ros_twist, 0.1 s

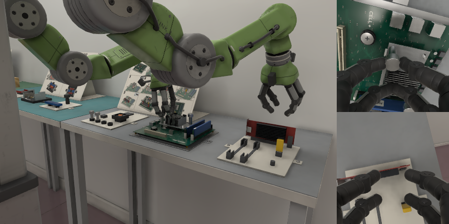R 569 -337 1020, 42 -7 -90, -17 -99 0, 30, tips 18 -23 147, 18 23 147, -18 23 147, -18 -23 147. L 516 43 954, 5 -20 -98, 98 21 0, 12, tips 20 13 145, 18 -15 145, -18 -4 144, -18 4 144. Base. Camera -232 -488 1192, 79 56 -25, 58 -82 1

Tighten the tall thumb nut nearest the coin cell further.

right_twist: {linear: {x: 0.000, y: 0.000, z: 0.000}, angular: {x: 0.00, y: 0.00, z: 0.00}}
right_gripper: {position: 0.030}
right_thumb: {thumb_x: 0.000, thumb_y: 0.000, thumb_z: 0.000}
right_index: {index_x: 0.000, index_y: 0.000, index_z: 0.000}
right_middle: {middle_x: 0.000, middle_y: 0.000, middle_z: 0.000}
right_ring: {ring_x: 0.000, ring_y: 0.000, ring_z: 0.000}
left_twist: {linear: {x: -0.024, y: 0.004, z: 0.001}, angular: {x: -0.01, y: -0.02, z: -1.40}}
left_gripper: {position: 0.000}
left_thumb: {thumb_x: 0.000, thumb_y: 0.000, thumb_z: 0.000}
left_index: {index_x: 0.000, index_y: 0.000, index_z: 0.000}
left_middle: {middle_x: 0.000, middle_y: 0.000, middle_z: 0.000}
left_ring: {ring_x: 0.000, ring_y: 0.000, ring_z: 0.000}
cmd_vel: {linear: {x: 0.000, y: 0.000}, angular: {z: 0.00}}
